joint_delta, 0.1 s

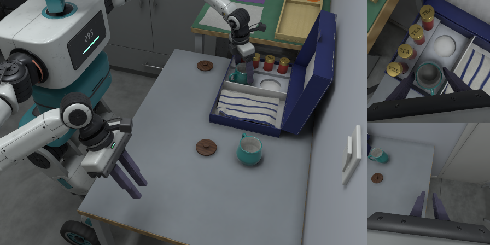R joints 79 79 -59 122 -97 90 41, 451 -360 219, 42 1 -91, 0 -100 -1, 26. L joints 101 47 -117 76 -89 68 68, 581 382 53, 16 13 -98, 63 -78 0, 94. Torso joints 314. Base. Camera 717 -773 945, -23 65 -72, 95 32 -1

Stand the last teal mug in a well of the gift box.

L502501501501500502500500 B500500500
